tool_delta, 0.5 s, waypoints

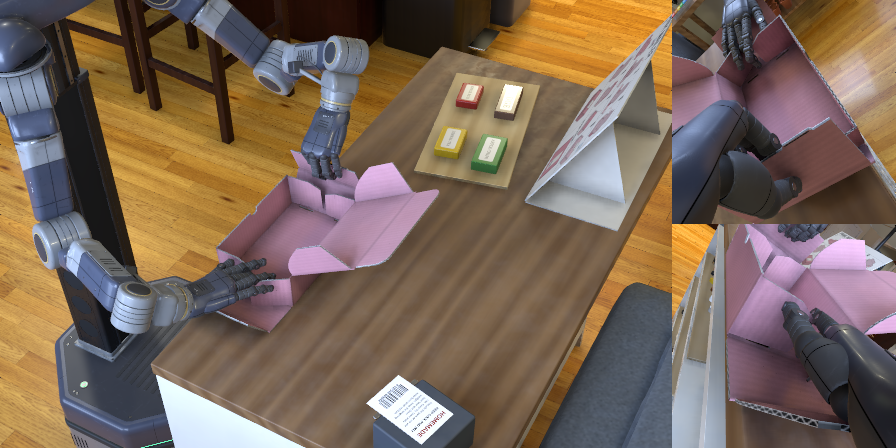R -249 1322 1216, 28 92 26, 74 -38 56, 10, tips 57 103 74, 20 147 93, 4 110 125, -12 140 101, -40 122 85. L -76 1213 1474, 7 99 11, 49 -13 86, 0, tips 15 -34 124, 21 -46 124, 4 -48 123, -12 -48 122, -27 -51 110. Base. Camera 1320, -3 68 74, 100 4 0

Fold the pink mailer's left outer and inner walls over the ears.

R501501503502501498490t500500501i516481518m500481501r488494507l505501499 L499499502501500499500t503473489i498514494m500501500r500505498l502504498 B500500500
